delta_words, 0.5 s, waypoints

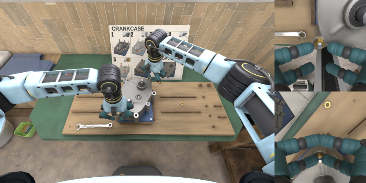R 83 503 441, 5 100 5, 68 0 -74, 0, tips 19 -5 108, 19 5 107, -19 9 108, -19 -10 107. L -80 498 218, 0 100 -8, 100 0 3, 17, tips 19 17 109, 19 -17 109, -19 -17 109, -19 17 109. Base. Head 0 55. Camera 605, 0 82 57, 100 0 0

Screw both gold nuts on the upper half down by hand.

R right 5 down 1 near 17 cw 53t500498500i500501500m500496498r500503499 L right 1 down 5 ccw 7 close 8t500496500i500503500m500510500r500490500 B500500500 E500500
